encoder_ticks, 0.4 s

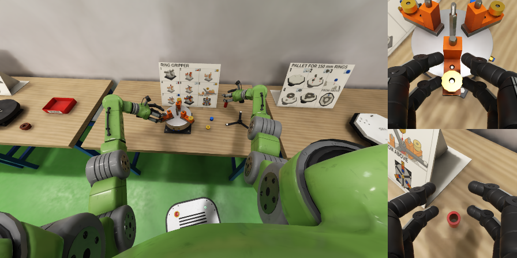R joints 30 35 34 15 68 -69 38, 754 -395 104, 71 33 -62, 42 -91 0, 40, tips 18 -28 147, 18 28 147, -18 28 146, -18 -28 147. L joints 6 10 70 14 81 -104 41, 637 69 148, 19 -72 -66, -97 -26 0, 21, tips 18 18 147, 18 -19 146, -18 -20 147, -18 20 147. Torso joints 755. Base. Camera 105 -16 740, 54 -11 -83, -21 -98 0
2386,2445,2440,2217,2820,1259,2476,40,18,-28,147,18,28,147,-18,28,146,-18,-28,147,2118,2162,2839,2212,2965,865,2517,21,18,18,147,18,-19,146,-18,-20,147,-18,20,147,755,0,0,2048

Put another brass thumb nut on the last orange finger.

2386,2445,2440,2217,2820,1259,2476,40,18,-28,147,18,28,147,-18,28,146,-18,-28,147,2118,2161,2840,2212,2964,865,2517,39,18,29,147,18,-30,147,-18,-13,142,-18,12,142,756,0,0,2048
